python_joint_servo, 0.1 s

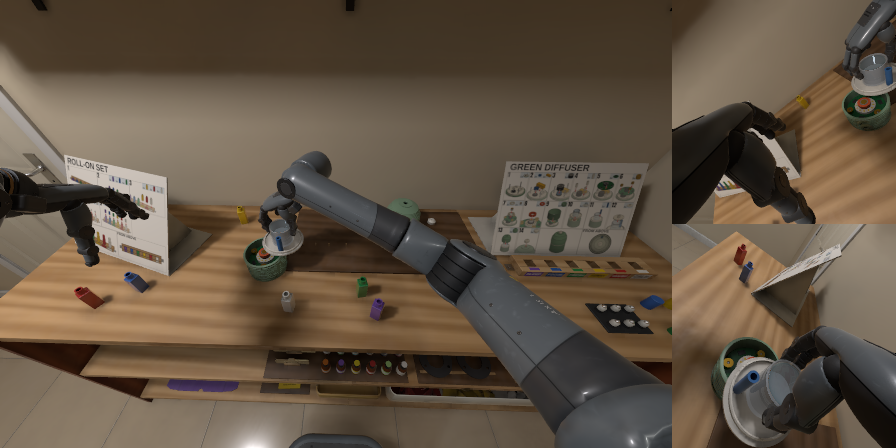R joints 66 11 -51 74 66 -66 -10, 596 173 149, -1 0 -100, 29 96 0, 54, tips 17 10 124, 27 81 124, 6 81 125, -14 43 57. L joints -6 57 37 135 67 -99 20, 427 428 291, -1 1 -100, -100 0 1, 96, tips 17 13 122, 29 -106 123, 6 -107 125, -18 -107 121. Torso joints 704. Base. Head 2 43. Camera 133 3 604, 73 2 -68, 3 -100 0
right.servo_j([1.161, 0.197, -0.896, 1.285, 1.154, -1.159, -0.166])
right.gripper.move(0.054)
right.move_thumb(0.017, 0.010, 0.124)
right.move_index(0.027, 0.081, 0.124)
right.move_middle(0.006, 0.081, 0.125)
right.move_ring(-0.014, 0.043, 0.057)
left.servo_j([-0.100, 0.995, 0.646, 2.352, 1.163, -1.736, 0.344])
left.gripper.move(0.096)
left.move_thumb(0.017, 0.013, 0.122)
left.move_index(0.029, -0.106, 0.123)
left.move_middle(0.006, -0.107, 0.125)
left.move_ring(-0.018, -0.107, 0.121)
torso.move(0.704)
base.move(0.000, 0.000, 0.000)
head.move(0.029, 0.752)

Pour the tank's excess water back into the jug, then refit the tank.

right.servo_j([1.141, 0.256, -0.877, 1.333, 1.172, -1.178, -0.178])
right.gripper.move(0.039)
right.move_thumb(0.019, 0.035, 0.120)
right.move_index(0.026, 0.069, 0.123)
right.move_middle(0.006, 0.067, 0.122)
right.move_ring(-0.013, 0.042, 0.057)
left.servo_j([-0.102, 0.994, 0.646, 2.353, 1.162, -1.736, 0.343])
